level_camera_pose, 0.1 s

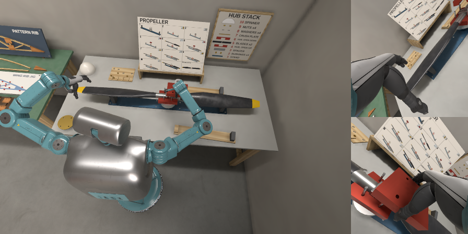R 52 973 745, 0 100 6, 7 -6 100, 96, tips 16 -6 124, 21 111 121, 4 109 124. L -551 867 653, 0 100 0, -32 0 -95, 96, tips 15 22 118, 21 -115 118, 4 -116 120. Base. Camera 1199, 4 88 47, 100 -4 0
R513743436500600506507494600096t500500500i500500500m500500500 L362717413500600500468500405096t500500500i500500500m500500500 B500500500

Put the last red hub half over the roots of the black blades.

R512742436501600507507493600086t500532502i499478505m500484502 Li500500501
